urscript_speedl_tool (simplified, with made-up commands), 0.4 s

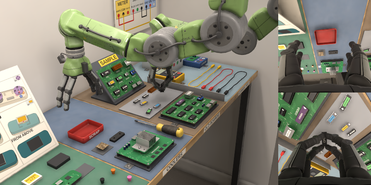R 75 574 1269, 0 100 0, -99 0 -11, 0, tips 18 -7 146, 18 8 146, -18 8 146, -18 -9 146. L -213 497 1021, 0 100 0, 66 0 75, 126, tips 18 74 147, 18 -74 147, -18 -74 147, -18 74 147. Base. Camera 647, -1 43 90, 100 3 0

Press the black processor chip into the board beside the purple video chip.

right: speedl(in_tool([0.103, -0.006, -0.001, -0.01, -0.02, -1.91]), a=5)
right: rq_move(255)
right: set_thumb([0.000, 0.000, 0.000])
right: set_index([0.000, 0.000, 0.000])
right: set_middle([0.000, 0.000, 0.000])
right: set_ring([0.000, 0.000, 0.000])
left: speedl(in_tool([0.000, 0.000, 0.000, 0.00, 0.00, 0.00]), a=5)
left: rq_move(0)
left: set_thumb([0.000, 0.000, 0.000])
left: set_index([0.000, 0.000, 0.000])
left: set_middle([0.000, 0.000, 0.000])
left: set_ring([0.000, 0.000, 0.000])
set_base([0.000, 0.000, 0.000])
